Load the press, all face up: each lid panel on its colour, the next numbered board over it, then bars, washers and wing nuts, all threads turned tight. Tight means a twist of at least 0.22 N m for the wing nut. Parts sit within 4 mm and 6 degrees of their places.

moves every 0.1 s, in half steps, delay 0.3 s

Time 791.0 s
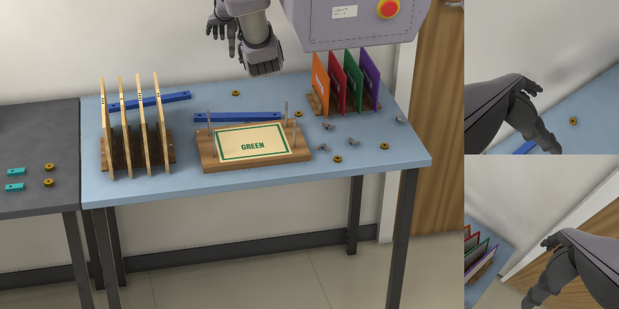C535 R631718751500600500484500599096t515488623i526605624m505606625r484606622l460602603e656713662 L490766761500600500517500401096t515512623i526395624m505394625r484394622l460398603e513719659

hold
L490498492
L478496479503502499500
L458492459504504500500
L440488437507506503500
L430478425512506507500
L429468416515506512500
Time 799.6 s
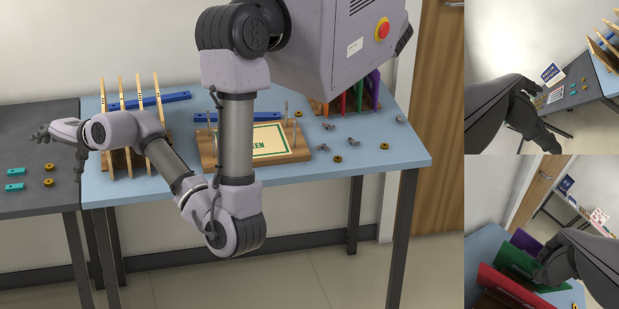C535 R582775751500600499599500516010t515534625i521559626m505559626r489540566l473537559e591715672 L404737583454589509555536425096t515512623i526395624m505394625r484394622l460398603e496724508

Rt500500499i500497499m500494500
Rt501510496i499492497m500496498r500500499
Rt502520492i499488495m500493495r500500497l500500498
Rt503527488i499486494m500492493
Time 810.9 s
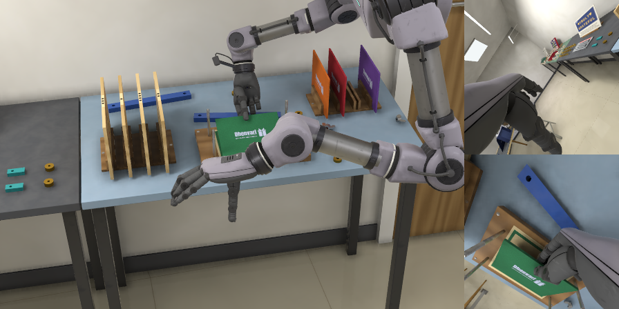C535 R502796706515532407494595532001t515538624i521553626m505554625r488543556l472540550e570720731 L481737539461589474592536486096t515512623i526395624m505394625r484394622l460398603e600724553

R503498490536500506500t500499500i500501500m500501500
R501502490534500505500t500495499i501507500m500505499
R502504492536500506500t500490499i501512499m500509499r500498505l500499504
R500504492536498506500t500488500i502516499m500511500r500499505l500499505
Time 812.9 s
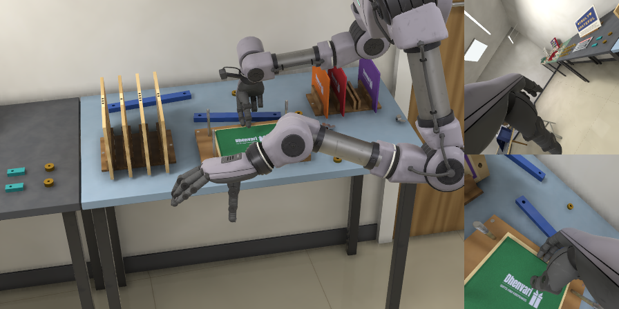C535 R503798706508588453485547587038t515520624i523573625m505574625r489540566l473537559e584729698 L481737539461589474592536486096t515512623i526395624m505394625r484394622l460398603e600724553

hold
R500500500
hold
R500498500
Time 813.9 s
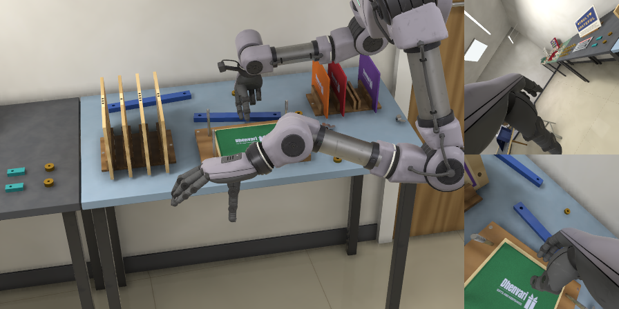C535 R501794708508588453483547587038t515521624i523573625m505573625r489540566l473537559e584729702 L481737539461589474592536486096t515512623i526395624m505394625r484394622l460398603e600724553

R434442417488462520500t500504500i500496500
R422444430491460516500t500502500i500499500m500499500
R409438447497458512500t501509498i500496499m500496499r500500498l500500499
R402434464502458507500t500499500i500501500m500500501r500499500l500500501
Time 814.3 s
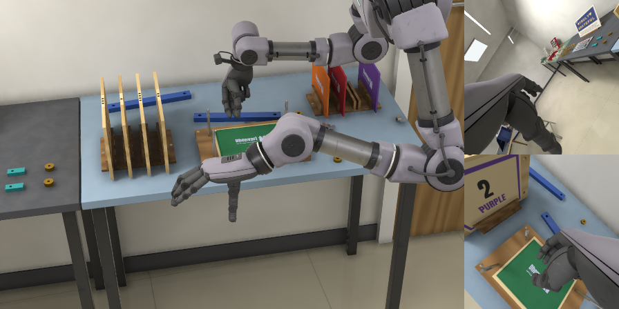C535 R494784695509585448464551578028t515525624i522569625m505568625r489540566l473537559e581730690 L481737539462589474592536486096t515512623i526395624m505394625r484394622l460398603e600724553

R401430482505458505500t500505499i500498500m500497499r500500499l500500499
R399428498507454506500t499497501i500501501m500501501r500500501l500500501
R395438512509448513500t500501500m500499499
R390454521509444521500t500497500i500499500m500501500
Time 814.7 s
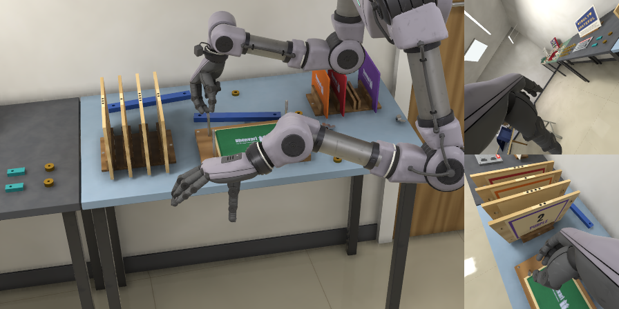C535 R474768680518585450434548558017t516532623i522565625m505564625r489540565l473537559e562731681 L481737539461589474592536486096t515512623i526395624m505394625r484394622l460398603e600724553

R389476525514442531500t500498500i500499500m500501500
R387494526518444538500
R388508522525446543500
R393512519530450542500
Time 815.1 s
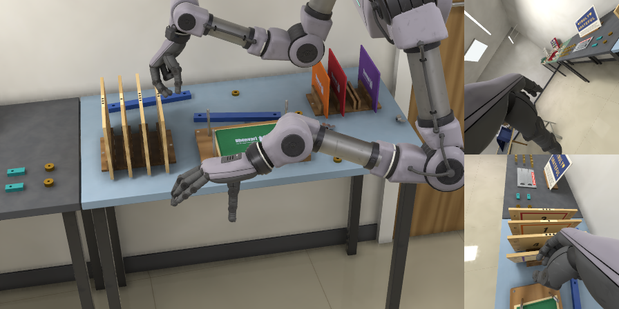C535 R451755682526589464413538530019t515531624i522566625m505563625r489540566l473537560e538726686 L481737539461588474592536486096t515512623i526395624m505394625r484394622l460398603e600724553

R418512512529462531500
R444508507521476521500
R472506502513488512500
R493504502505496505500
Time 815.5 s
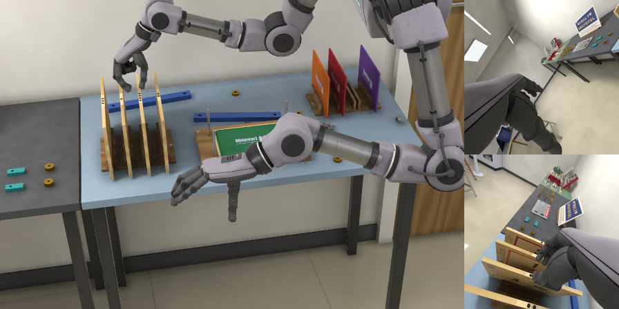C535 R429755687512598486401512499021t515529624i522565625m505565625r489540566l473537560e524720689 L481737540461589474592536486096t515512623i526395624m505394625r484394622l460398603e600724553

hold
hold
R501512498
R501522498
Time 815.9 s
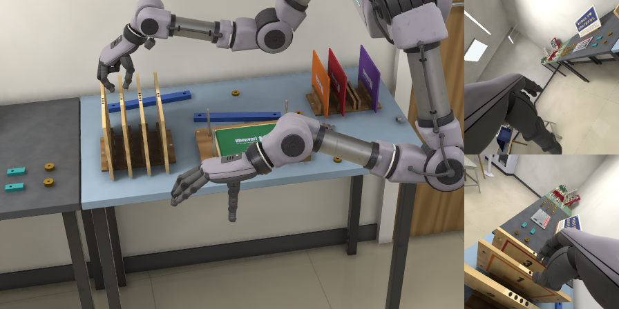C535 R418756689501600500401501483021t515529624i522565625m505565625r489540566l473537560e521718688 L481737539461589474592536486096t515512623i526395624m505394625r484394622l460398603e600724553

R502534501499502502500
R502542501
R502544499
R500540500t500501500i500498500m500499500
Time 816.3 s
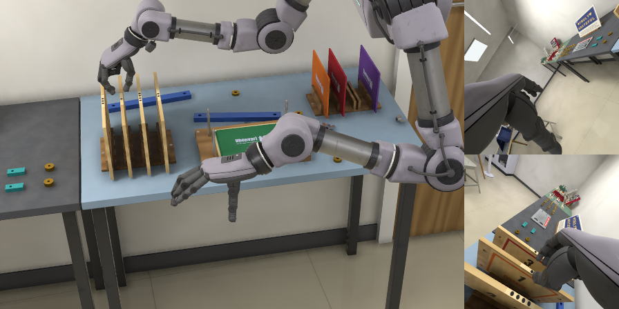C535 R418758689500600500401500483021t515529624i522565625m505565625r489540566l473537560e521718688 L481737539461589474592536486096t515512623i526395624m505394625r484394622l460398603e600724553

R500530500t500504500i499495500m500495500
R500520500i499495500
R500510500i499494500m500495500
Rt500503501i499494500m500495500
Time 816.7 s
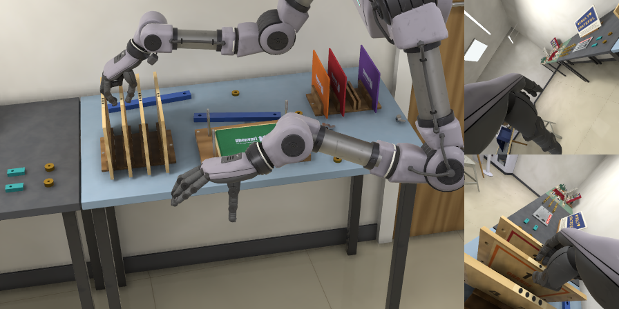C535 R418768689499600500401499484020t515529624i522564625m505565625r489540566l473537560e522719687 L481737539461589474592536486096t515512623i526395624m505394625r484394622l460398603e600724553

R500500500t500503500i499494499m500495500
Rt500504500i499494499m500495500
Rt500501500i500499500m500495500
Rt501506498i500497499m500498499l500500499
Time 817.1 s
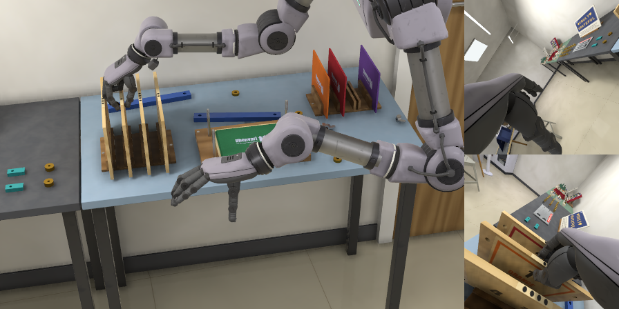C535 R418771689499600500401499484010t515533624i521558626m505558625r489540566l473537560e522719687 L481737539461589474592536486096t515512623i526395624m505394625r484394622l460398603e600724553

Rt502520493i499491497m500493496r500500498l500500498
R500500500t504531486i499485493m500488492r500500497l500500497
R500494500t504533484i499483492m500485491
R500486500i499482492m500484491r500500497l500500497
R499468502r500500497
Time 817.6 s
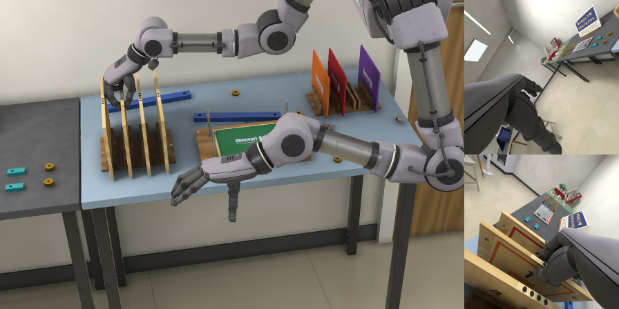C535 R418771689499600500401499484005t515535624i521555625m505555625r489540566l473538559e522719687 L481737539461589474592536486096t515512623i526395624m505394625r484394622l460398603e600724553

R499454502t505532485l500500498
R500456500r500500497l500500498
R500468500
R500484500r500501497l500501498
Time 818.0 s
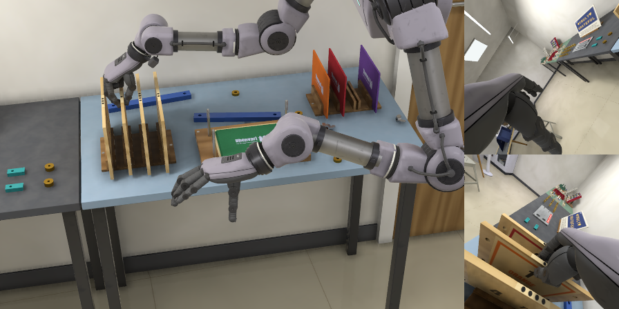C535 R418768689499600500401499484003t514536624i521554625m505554625r489540562l473538556e522719687 L481737539462589474592536486096t515512623i526395624m505394625r484394622l460398603e600724553

hold
R498498499
Rr500501499l500501498
hold
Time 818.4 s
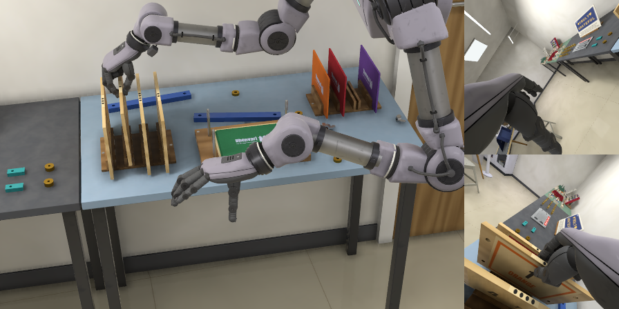C535 R418761689499600500401499484003t514536624i521554626m505554625r489540558l473538553e522719688 L481737539461589474592536486096t515512623i526395624m505394625r484394622l460398603e600724553

hold
R495478496501500498500r500501499l500501499
R491452493502500494500
R486422490503500490500
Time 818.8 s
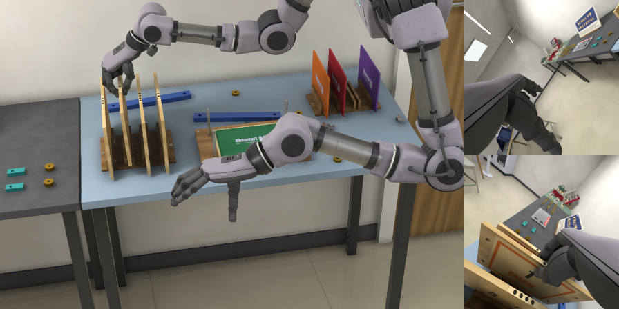C535 R418761689499600500401499484003t514536624i521554626m505554625r488542557l472539551e522719688 L481737539461589474592536486096t515512623i526395624m505394625r484394622l460398603e600724553

R487398488504502487500
R493384488504504485500
R505380489504506485500
R527386493504510487500
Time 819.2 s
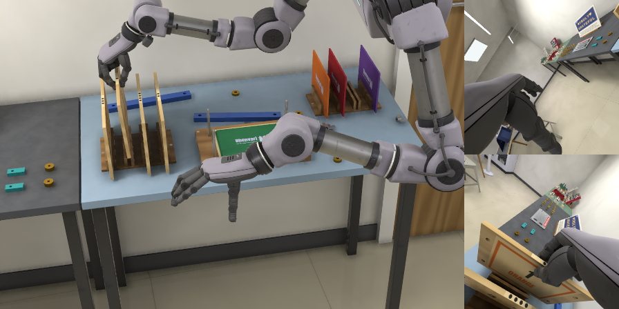C535 R417752688503600501401503484003t514537624i521554626m505554625r488543556l472540550e518716686 L481737539461589474592536486096t515512623i526395624m505394625r484394622l460398603e600724553

R546400499501516488500
R571424508499524489500
R591454516498530493500
R606492524499532498500
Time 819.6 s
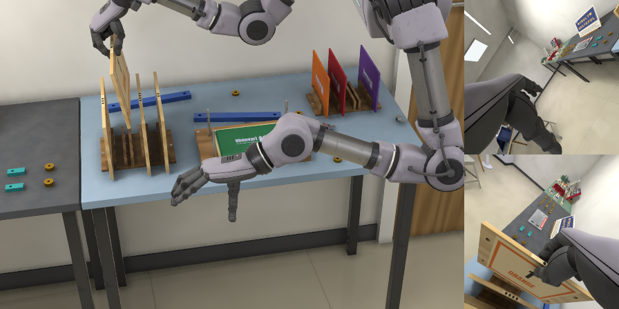C535 R419727686513599503402513489003t514537624i521554626m505554625r488543556l472540550e509708682 L481737539461589474592536486096t515512623i526395624m505394625r484394622l460398603e600724553

R610522529498532499500
R611540534498530501500
R610548538499526502500
R604550542500524500500
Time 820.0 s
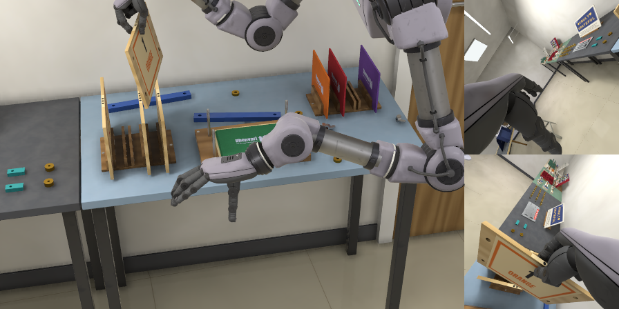C535 R437716689517599499402517509003t514537624i521554626m505554625r488543556l472540550e515713680 L481737539462589474592536486096t515512623i526395624m505394625r484394622l460398603e600724553

R603552546501524498500
R598550549499522496500
R595550552498522491500
R587544552493522488500t506531485i498481491
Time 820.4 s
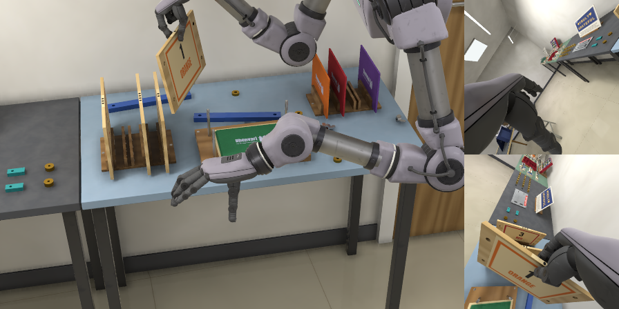C535 R461726696514599495406515529003t514537624i521554626m505554625r488543556l472540550e538726684 L481737539462589474592536486096t515512623i526395624m505394625r484394622l460398603e600724553

R581538552490524485500
R568528544487526480500
R557522535484528477500
R543518523480528474500
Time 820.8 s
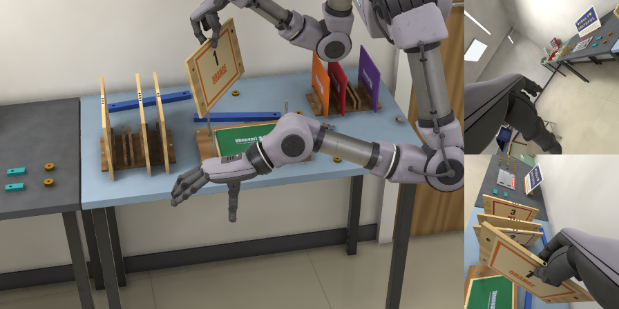C535 R480735706516598491412519543003t515537624i521554626m505554625r488543556l472540550e562730701 L481737539462589474592536486096t515512623i526395624m505394625r484394622l460398603e600724552

R536518512477530473500
R531524501469532468500
R526532491464532465500
R515540485460532466500t504532485m500486492
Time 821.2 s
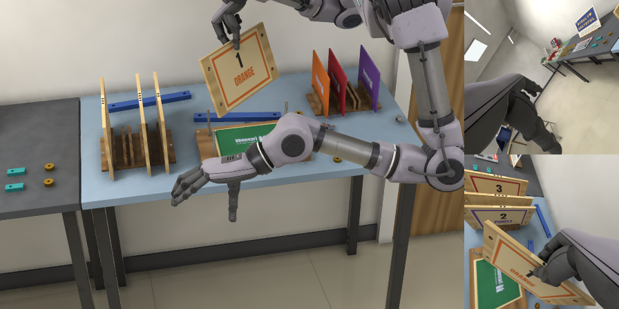C535 R496742714529592474428539557003t516536624i521554626m505554625r488543556l472540550e573720730 L481737539462589474592536486096t515512623i526395624m505394625r484394622l460398603e600724553

R504550485455534467500
R496558491451532469500
R491566495448530473500
R490570499446530476500
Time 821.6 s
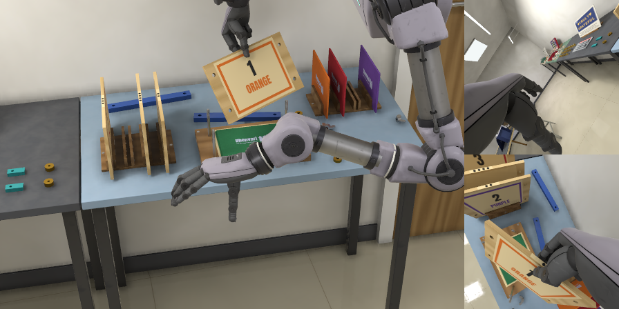C535 R502749712541573444456569558003t516536624i521554626m505553625r488543556l472540550e573704751 L481737539461589474592536486096t515512623i526395624m505394625r484394622l460398603e600724553

R494574500444530478500
R502570501447530483500
R506564500450528486500m500487493
R507546498462522489500
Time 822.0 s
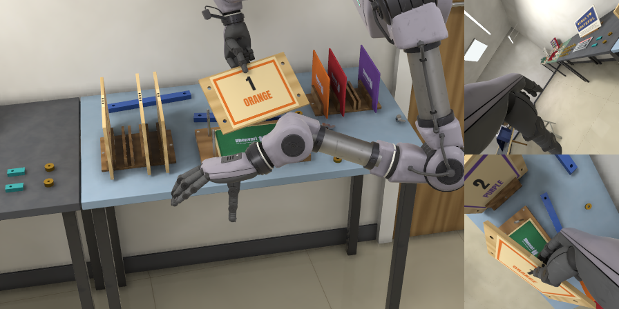C535 R501761709536536414485593533003t516535624i521554625m505553624r488543556l472540550e570704751 L481737539461589474592536486096t515512623i526395624m505394625r484394622l460398603e600724553

R505528497474516495500
R504514499488508499500
R502504501496502499500
hold
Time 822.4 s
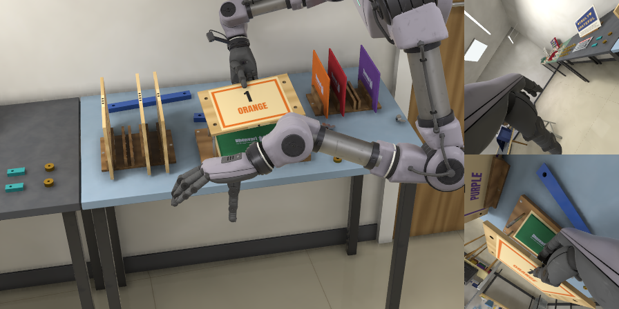C535 R501773708520499402500600499003t515535624i521554625m505553624r488543556l472540550e566711744 L481737539462589474592536486096t515512623i526395624m505394625r484394622l460398603e600724553

hold
R502506499499502504500
R504516499498504508500
R507520498498504508500
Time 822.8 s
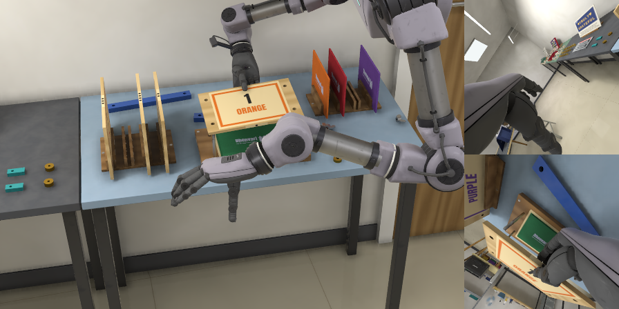C535 R502775708516493402500600493003t515535624i521554625m505553624r488543556l472540550e565712743 L481737539461589474592536486096t515512623i526395624m505394625r484394622l460398603e600724553

R505518497498502506500
R502516499497502503500
R500512500
R498512499t503533484m500488494
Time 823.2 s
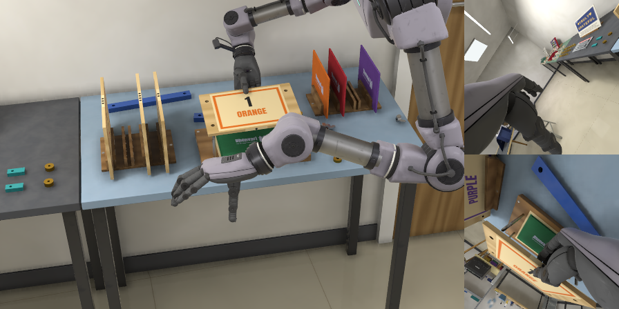C535 R503778708514493401496600492003t515535624i521554625m505553624r488543556l472540550e567713742 L481737539462589474592536486096t515512623i526395624m505394625r484394622l460398603e600724553

R500514500
R500514500
R500512500
hold
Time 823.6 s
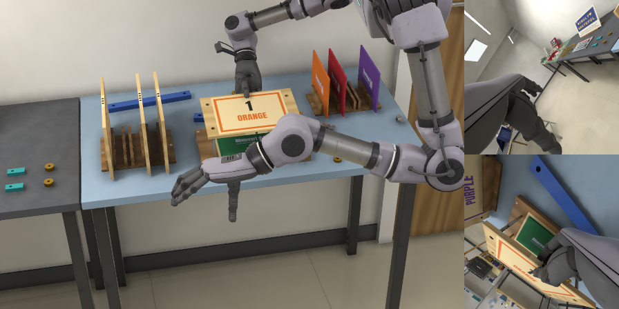C535 R503781708514492401494599491003t515535624i521554625m505553624r488543556l472540550e566714740 L481737539461589474592536486096t515512623i526395624m505394625r484394622l460398603e600724553

hold
R500500500
hold
R500500500
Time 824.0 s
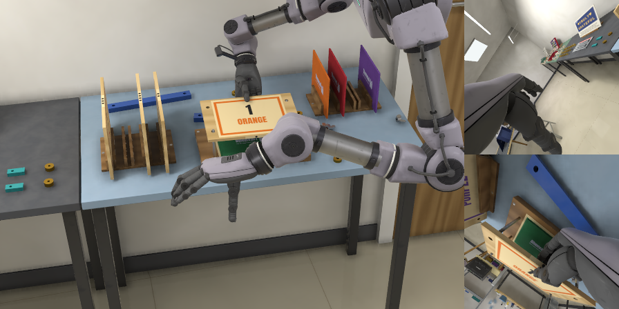C535 R503784708514492401494599491003t515535624i521554625m505553625r488543556l472540550e564715738 L481737539461589474592536486096t515512623i526395624m505394625r484394622l460398603e600724553

R500506500
R500512500
R500522500
R500530500
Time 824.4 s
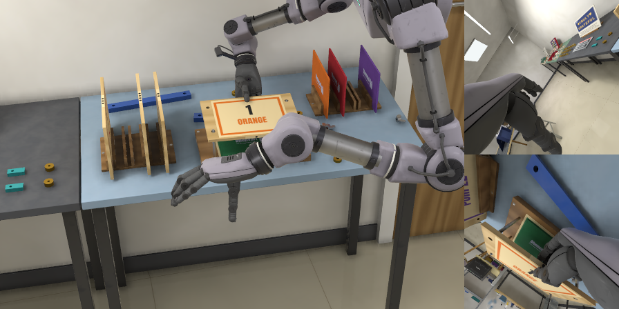C535 R503784708514492401494599491003t515535624i521554625m505553625r488543556l472540550e564715738 L481737539461589474592536486096t515512623i526395624m505394625r484394622l460398603e600724553

R499534498500500500500
R498532499504500499500
R500524500511500499500
R502516499518500497500
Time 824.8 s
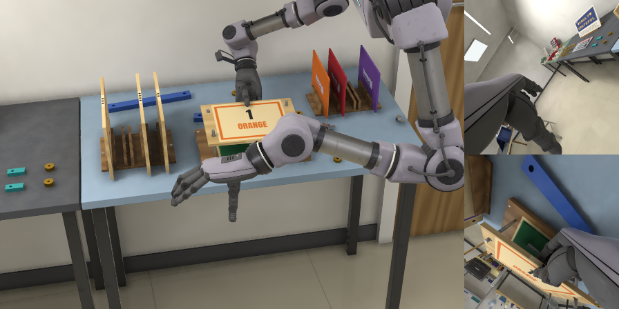C535 R503788708514492401495599491003t515535624i521554625m505553625r488543556l472540550e560717735 L481737539462589474592536486096t515512623i526395624m505394625r484394622l460398603e600724553

R502508499524500494500
R502504499530500496500t503525490i499486494m500491496
R503502497534500499500t501509497i500495498m500497498
R501500496533500501500t500499500i500501500m500500499
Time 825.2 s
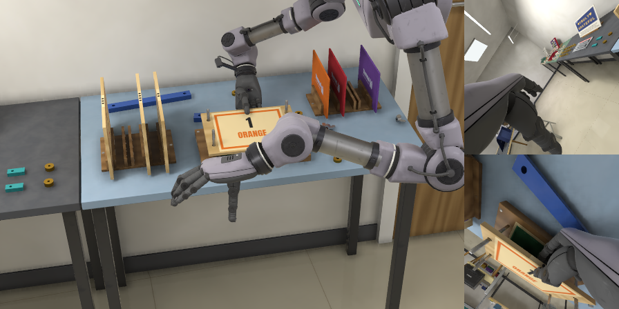C535 R503795708514500401496600499003t514535624i521554625m505553625r488543556l472540550e559719732 L481737540461589474592536486096t515512623i526395624m505394625r484394622l460398603e600724553

R501498496532500503500m500500499
R499496496532498505500
R501498498532498505500t501500500
R500500500532498505500t501498500i500502500m500501500
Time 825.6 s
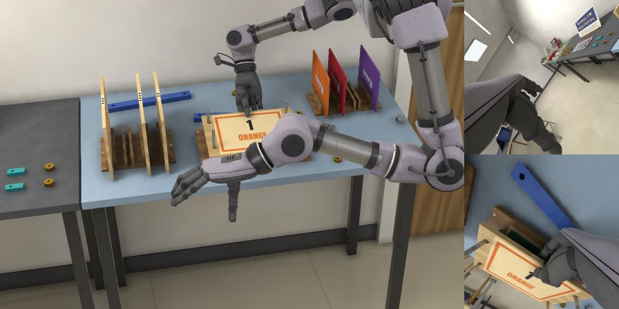C535 R503796708514524404497597523005t514535624i521555626m505556625r488543556l472540550e569719733 L481737540462589474592536486096t515512623i526395624m505394625r484394622l460398603e600724553

R500502500532498505500t501494500i501508500m500506500r500499502l500499502
R499502502531498507500t501491499i501512499m500511499r500499505l500499504
R499502502529498506500t500492500m500512500r500497506l500499505
R498502506526500503500t500501500i500501500m500504500r500498506l500499505
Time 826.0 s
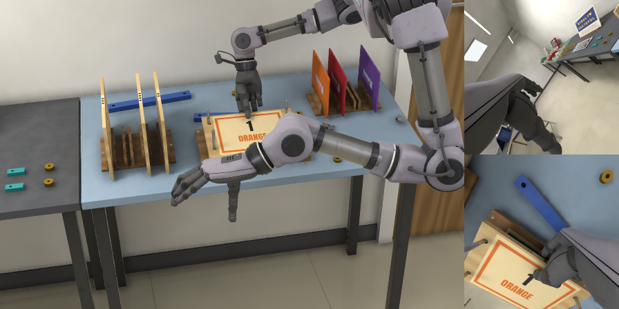C535 R503797708514547413493588547008t514533625i521556626m505556625r488543556l472540550e576721729 L481737539462589474592536486096t515512623i526395624m505394625r484394622l460398603e600724553

R497502512522500502500t500501501i500500501m500503500r500499505l500499504
R496500515520500504500t500499500i500502500m500502500r500500504l500499504
R498496516515500504500i500504500m500502500
R498490516512500503500
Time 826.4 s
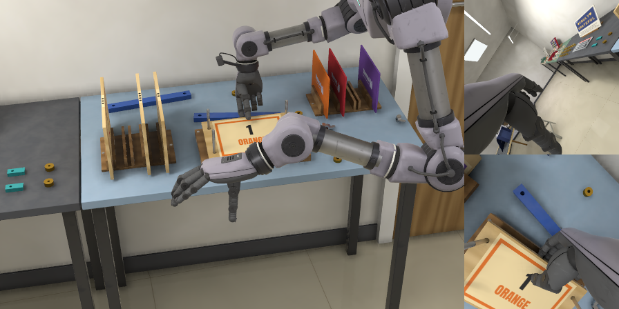C535 R503798710513566426489575565028t515525624i522568625m505569625r489540562l473539556e580724722 L481737539462589474592536486096t515512623i526395624m505394625r484394622l460398603e600724553

R498488514508500500500i500501500
R497488512506500500500
Ri500499500
hold
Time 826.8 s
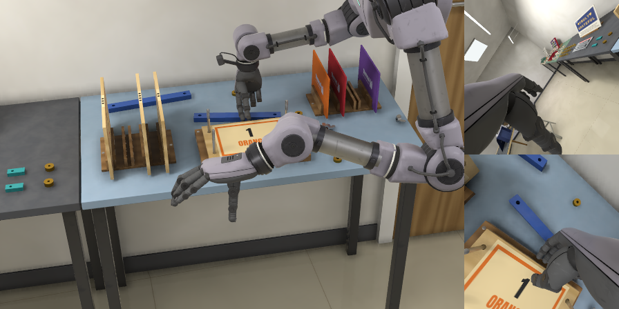C535 R502797713511575434487567574031t515524624i523570626m505570625r489540566l473538559e581724720 L481737539461589474592536486096t515512623i526395624m505394625r484394622l460398603e600724553

hold
R499494504
R500488506
R500486506
R498488506
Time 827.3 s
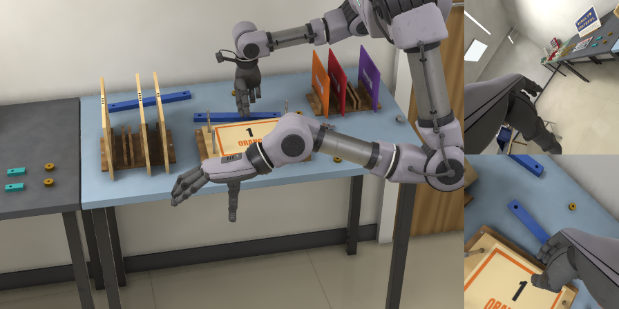C535 R502796715511576437488564575030t515524624i522569626m505570625r489540566l473538559e581724720 L481737539461589474592536486096t515512623i526395624m505394625r484394622l460398603e600724553

R499492504
hold
hold
hold
